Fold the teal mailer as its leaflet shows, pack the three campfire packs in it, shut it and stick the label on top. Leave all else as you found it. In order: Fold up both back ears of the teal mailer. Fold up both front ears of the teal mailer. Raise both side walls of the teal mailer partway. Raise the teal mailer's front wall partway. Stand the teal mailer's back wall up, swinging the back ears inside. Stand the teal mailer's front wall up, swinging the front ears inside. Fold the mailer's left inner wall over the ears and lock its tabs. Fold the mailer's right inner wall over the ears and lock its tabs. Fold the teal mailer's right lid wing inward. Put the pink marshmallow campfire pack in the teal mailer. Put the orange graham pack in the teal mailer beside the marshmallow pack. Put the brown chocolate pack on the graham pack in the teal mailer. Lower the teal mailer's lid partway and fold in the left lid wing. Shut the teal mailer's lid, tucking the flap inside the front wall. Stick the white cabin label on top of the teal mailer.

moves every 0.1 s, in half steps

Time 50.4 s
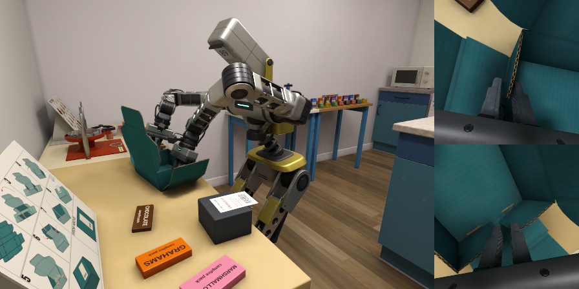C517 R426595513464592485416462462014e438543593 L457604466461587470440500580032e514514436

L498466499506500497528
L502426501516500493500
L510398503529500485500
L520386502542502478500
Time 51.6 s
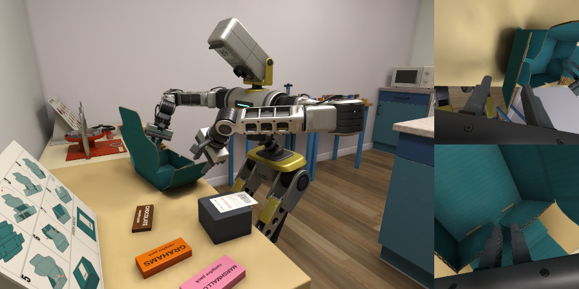C517 R426595513464592485416461462014e438543593 L485583443458573554454432557045e576534402

L487584479532500525500
L467564514517500514500e480530495
L455536539508500507500e455510495
L453512547
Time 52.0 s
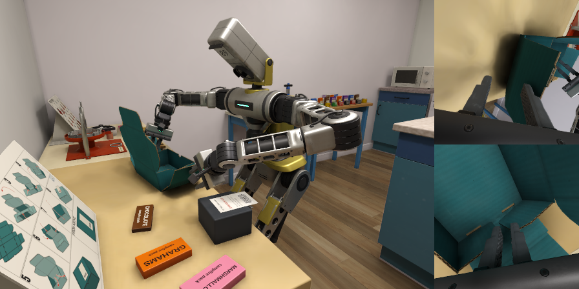C517 R426595513464592485416461462014e438543593 L478594446451561562462421548045e575543402

L454494552502500501500
L455482555502500504500
L456480553501498503500
L454484552
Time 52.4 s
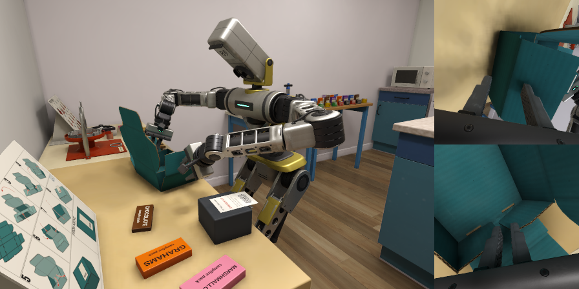C517 R426595513464592485416461462014e438543593 L469590458449560562463420547045e565541402

L454492552496496500500e440468508
L454498552491492500500e435450514
L458506550476488493500
L463514541461486487500
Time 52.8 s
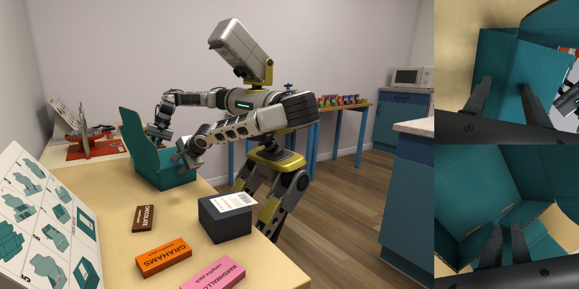C517 R426595513464592485416461462014e438543593 L460590469447568551458427554045e549530405

L477518524450486483500e398350591
L487522511445486480500e415392592
L489522503443486479500e425444579
L491520500445488480500
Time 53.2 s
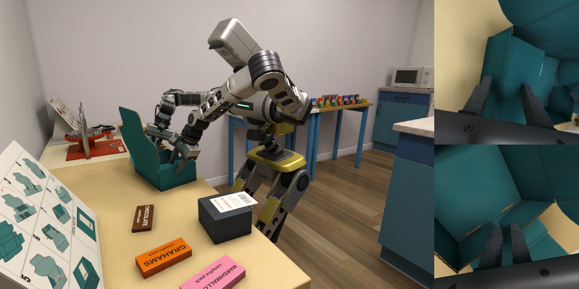C517 R426595513464592485416461462014e438543593 L458593471453586520446455571045e531507423

L492516498444490482500
L496520495442492481500
L499524493449494485500
L504522489460496489500
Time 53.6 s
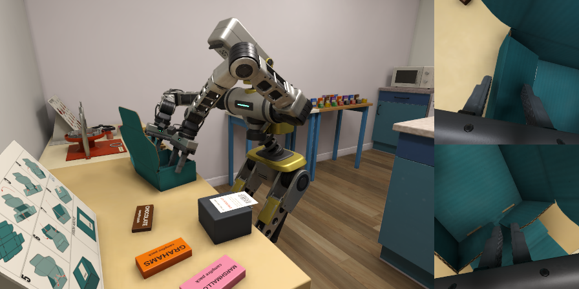C517 R426595513464592485416461462014e438543593 L457596471463590479438493579045e518500442

L504516489479498493500
hold
hold
hold
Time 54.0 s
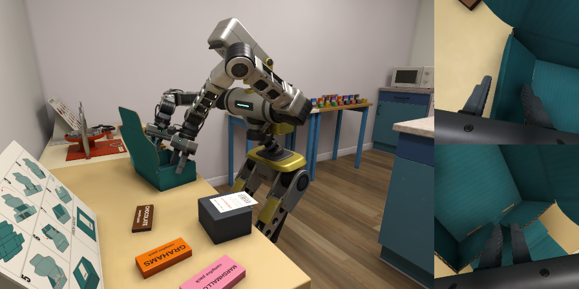C517 R426595513464592485416461462014e438543593 L458597470464590473438499579045e516500447

L497518494499500497475
L492530491
L494542490e482532492
L499554493e480548479
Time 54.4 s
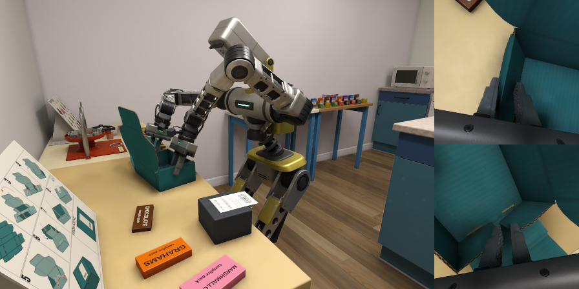C517 R426595513464592484416461462013e438543593 L457599469463589473439499579023e515501446

L500570491e475562475
L502580492e474570474
L503580495e475564483
L504572498
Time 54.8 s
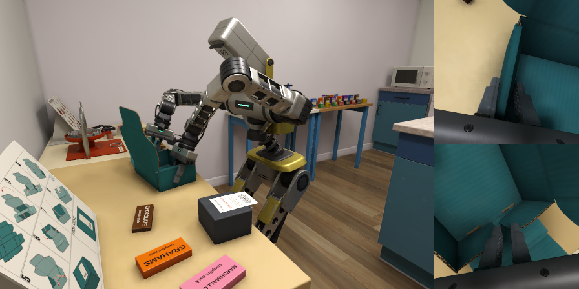C517 R426595513464592484416461462013e438543593 L457607468463588472438499579023e512510442

hold
L503542499
L504532498
L504520498
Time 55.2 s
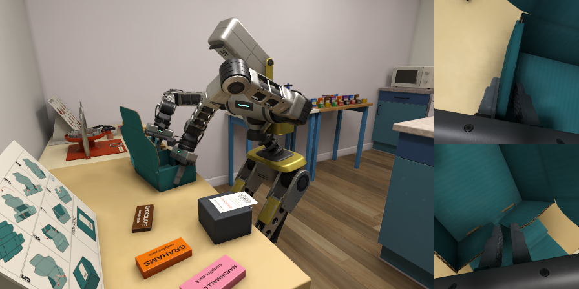C517 R426595513464592484416461462013e438544593 L457607468464589472438500579021e512511442

L504518498
hold
hold
L504516498501500498490
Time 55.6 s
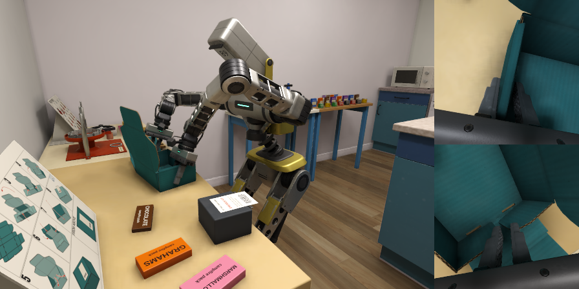C517 R426595513464592484416461462013e438544593 L457607468465589472438500578021e512511441

L504516498501500498490
L500516500501502498493
hold
L498522503
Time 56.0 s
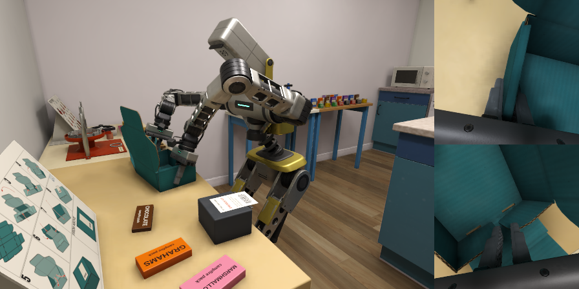C517 R426595513464592484416461462013e438543593 L458607467465590473438500578011e512511441

L498532503
L498540503500500500497
L498544503e485534498
L498550503e483542493
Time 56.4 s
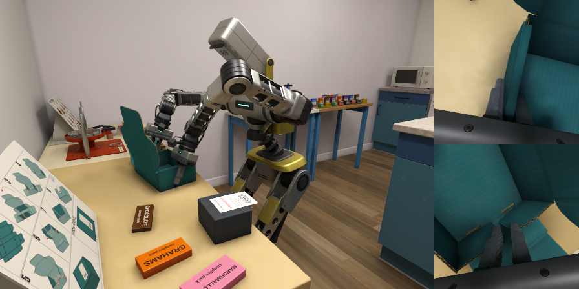C517 R426595513464592484416461462013e438543593 L458607467465589472438500578009e512512440

L497552505e484546491
R498514503 L497554505e484544496
R498492503
R494508499500500500500 L494504499
